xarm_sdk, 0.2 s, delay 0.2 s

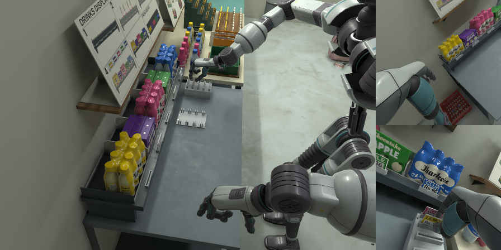R 699 -434 106, 34 -1 -94, 92 -20 34, 5, tips 21 39 153, 24 76 155, 9 55 93. L 487 648 357, 0 1 -100, -99 17 0, 85, tips 21 14 152, 22 -130 152, 9 -54 93. Base. Camera 562 1095 1089, 8 -74 -67, -99 -15 5
right.set_servo_cartesian([699.5, -434.3, 106.4, 160.3, -3.6, 79.0])
right.set_gripper_position(39)
right.move_thumb(21.4, 39.4, 152.9)
right.move_index(23.7, 76.0, 155.1)
right.move_middle(8.9, 54.6, 92.7)
left.set_servo_cartesian([487.1, 648.0, 357.2, 179.8, 0.6, -99.9])
left.set_gripper_position(609)
left.move_thumb(21.1, 13.8, 151.8)
left.move_index(21.6, -129.5, 152.4)
left.move_middle(8.5, -54.4, 92.7)
base.move(0.0, 0.0, 0.0)

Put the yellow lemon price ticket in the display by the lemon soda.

right.set_servo_cartesian([699.6, -434.5, 106.4, 160.3, -3.6, 79.0])
right.set_gripper_position(0)
right.move_thumb(21.5, 45.3, 153.0)
right.move_index(25.1, 66.9, 155.2)
right.move_middle(8.9, 54.7, 92.3)
left.set_servo_cartesian([487.2, 648.0, 357.1, 179.8, 0.6, -99.9])
left.set_gripper_position(610)
left.move_thumb(21.7, 13.9, 151.5)
left.move_index(21.6, -129.5, 152.3)
left.move_middle(8.5, -54.6, 92.0)
base.move(0.2, 0.1, 0.0)
